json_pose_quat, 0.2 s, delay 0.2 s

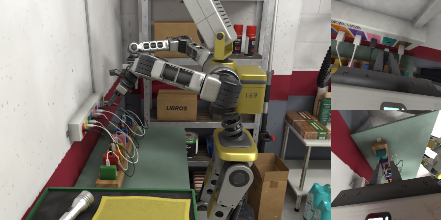R 468 -324 249, -1 31 -95, -100 -4 0, 25. L 547 -127 226, 64 3 -76, 4 -100 0, 15. Base. Camera 197 1208 703, 6 -93 -35, -100 -6 0
{"right": {"position": [0.468, -0.324, 0.249], "rotation": [0.108, -0.714, 0.683, 0.113], "gripper": 0.025}, "left": {"position": [0.547, -0.127, 0.226], "rotation": [0.007, -0.939, -0.020, -0.343], "gripper": 0.015}, "base": [0.000, 0.000, 0.000]}

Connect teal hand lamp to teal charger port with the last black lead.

{"right": {"position": [0.457, -0.326, 0.266], "rotation": [0.058, -0.719, 0.690, 0.065]}, "left": {"gripper": 0.000}}
